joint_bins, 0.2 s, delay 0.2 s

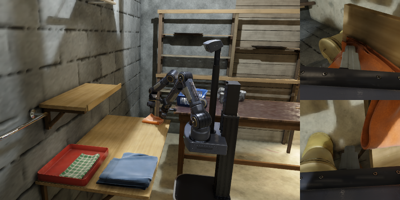R joints -16 49 -57 86 42 63 -40, 509 -318 20, 4 26 -96, 14 95 26, 0. L joints -61 55 -20 104 77 15 -19, 387 -214 27, 22 -54 -81, -2 83 -56, 0. Torso joints 417. Base. Camera 172 1816 770, 15 -95 -27, -99 -17 2

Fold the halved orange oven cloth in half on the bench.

124 128 127 130 129 127 129 0 128 128 128 128 128 128 128 0 128 128 128 128
